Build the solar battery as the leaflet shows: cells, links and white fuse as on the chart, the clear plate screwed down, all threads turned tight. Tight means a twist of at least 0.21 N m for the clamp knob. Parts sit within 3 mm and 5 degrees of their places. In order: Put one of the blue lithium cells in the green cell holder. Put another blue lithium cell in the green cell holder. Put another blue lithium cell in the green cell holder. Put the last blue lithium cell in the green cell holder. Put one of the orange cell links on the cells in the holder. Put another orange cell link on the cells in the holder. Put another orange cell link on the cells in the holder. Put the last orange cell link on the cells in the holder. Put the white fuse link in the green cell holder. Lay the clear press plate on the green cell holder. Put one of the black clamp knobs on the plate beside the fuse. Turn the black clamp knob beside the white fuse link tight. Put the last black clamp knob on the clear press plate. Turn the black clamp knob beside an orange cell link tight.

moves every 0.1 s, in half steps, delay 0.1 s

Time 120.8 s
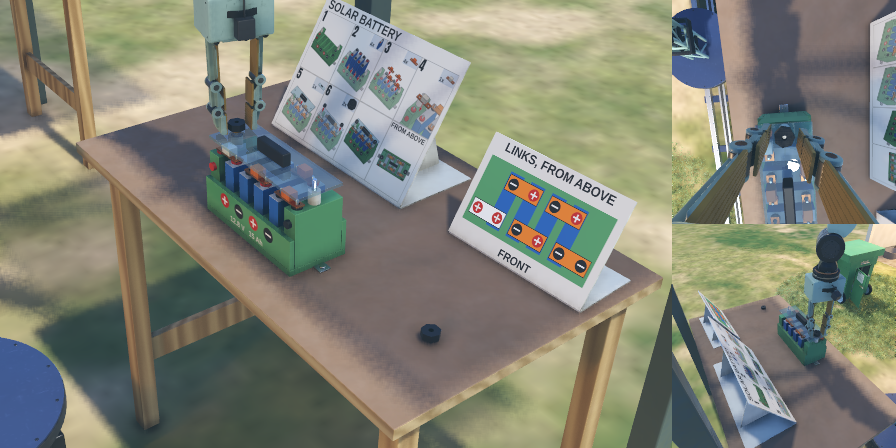C533 R459701642500600499587501550044e411509643

R500500500500420500500
R500500500500420500500
R500500500500422500500
R500500500500422500500
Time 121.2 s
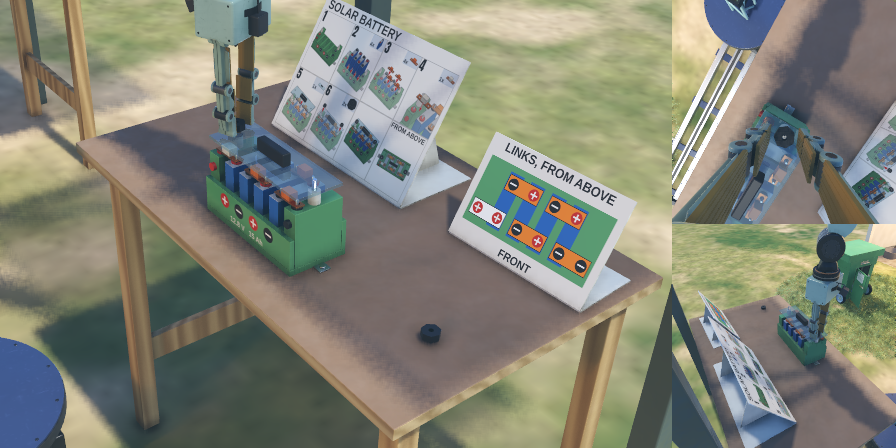C533 R459700642500600499542500591044e410508643

R500500500500422500500
R500500500500424500500
R500500500501422498500
R500500500501422498500
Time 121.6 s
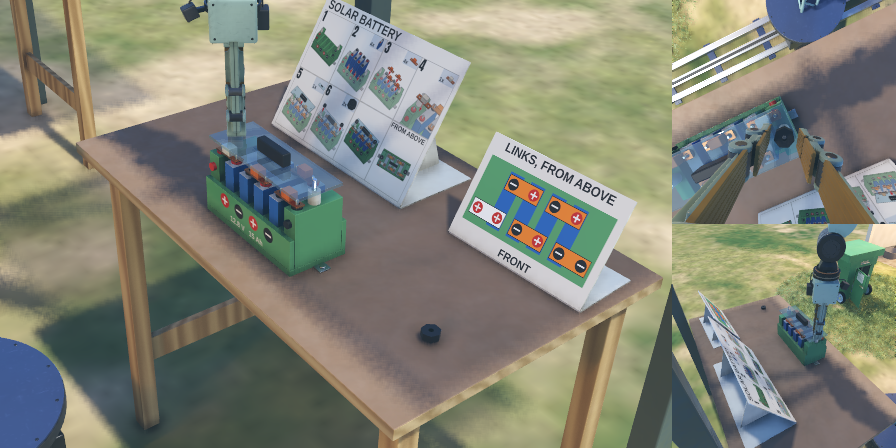C533 R459700642500600500484500599044e410508643

R498500499500422500500
R500500500498424499500
R500500500500424500500
R500500500500422500500
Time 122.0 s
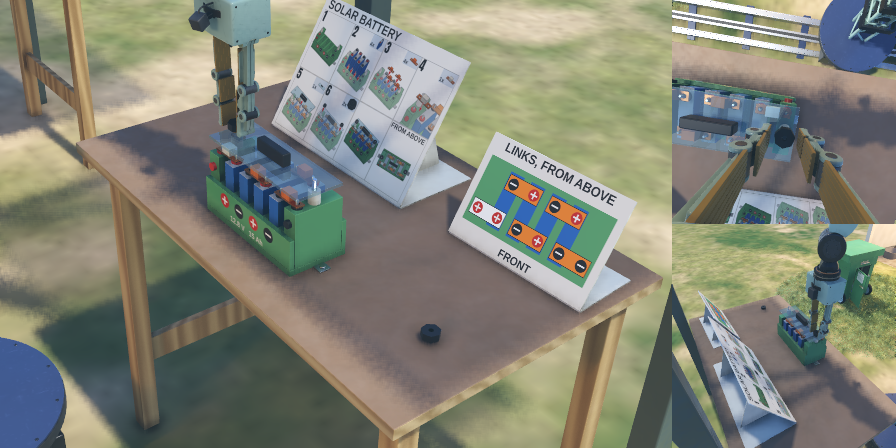C533 R459700642501600500431501572044e410508643

R501500498500422500500
R500500500500424500500
R500500500500424500500
R500500500500422500500
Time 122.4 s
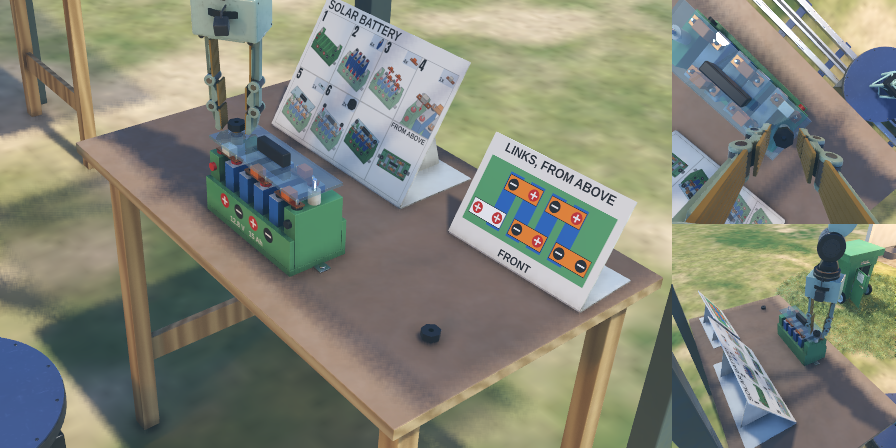C533 R459700642501600501402501521044e410508642

R500500500500424500500
R500500500500424500500
R500500500500422500500
R500500500500422500500
